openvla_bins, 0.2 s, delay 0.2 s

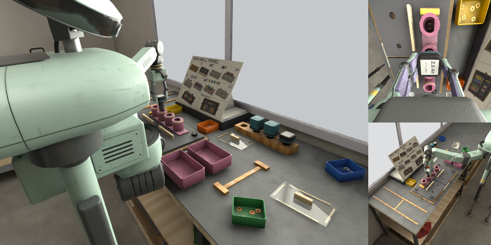R -124 -132 1150, 7 91 42, 84 -29 47, 51. Base. Camera 514, -7 -91 -42

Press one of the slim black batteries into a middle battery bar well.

128 131 130 128 128 128 89 128 128 128
